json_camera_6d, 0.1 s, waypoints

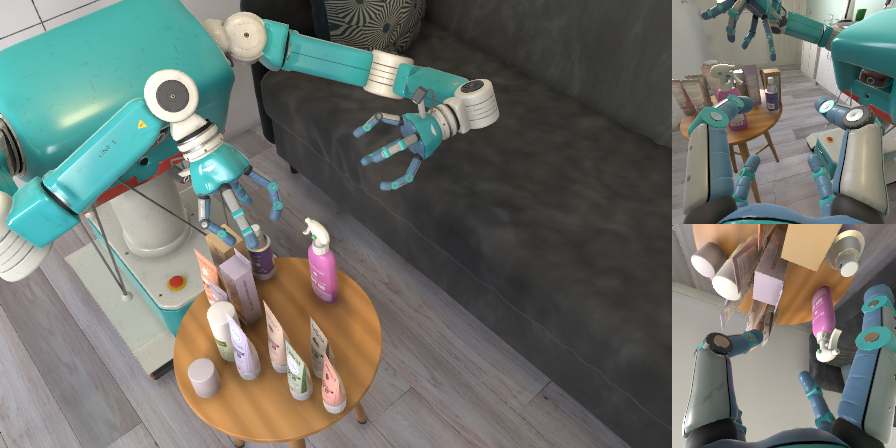R -120 2 900, 46 81 36, 87 -49 -1, 58, tips 0 -38 123, 94 0 110, 0 33 122, -92 0 112. L 65 -115 1087, -88 47 -11, -46 -88 -11, 88, tips 0 51 123, 50 0 123, 0 -51 123, -50 0 123. Camera 1447, -5 -66 -75
{"right": {"position": [-0.120, 0.002, 0.900], "rotation": [-0.167, -0.318, 0.933, 0.870, -0.493, -0.012], "gripper": 0.058, "thumb": [0.000, -0.038, 0.123], "index": [0.094, 0.000, 0.110], "middle": [0.000, 0.033, 0.122], "ring": [-0.092, 0.000, 0.112]}, "left": {"position": [0.065, -0.115, 1.087], "rotation": [0.145, 0.046, -0.988, -0.458, -0.882, -0.108], "gripper": 0.088, "thumb": [0.000, 0.051, 0.123], "index": [0.050, 0.000, 0.123], "middle": [0.000, -0.051, 0.123], "ring": [-0.050, 0.000, 0.123]}}

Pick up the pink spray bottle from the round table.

{"right": {"position": [-0.053, -0.028, 0.931], "rotation": [-0.285, -0.211, 0.935, 0.914, -0.353, 0.199], "gripper": 0.070, "thumb": [0.000, -0.041, 0.123], "index": [0.096, 0.000, 0.108], "middle": [0.000, 0.042, 0.123], "ring": [-0.095, 0.000, 0.109]}, "left": {"position": [0.077, -0.130, 1.059], "rotation": [0.076, 0.063, -0.995, -0.438, -0.894, -0.090], "gripper": 0.088, "thumb": [0.000, 0.051, 0.123], "index": [0.051, 0.000, 0.123], "middle": [0.000, -0.051, 0.123], "ring": [-0.051, 0.000, 0.123]}}
